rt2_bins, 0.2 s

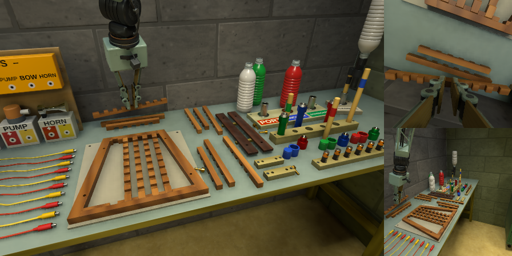R 988 -346 86, 29 4 -96, -18 98 -1, 14. Base. Camera 152 -356 429, 84 -23 -50, -27 -96 -2

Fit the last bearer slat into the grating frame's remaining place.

0 105 133 130 129 127 156 255 128 128 128
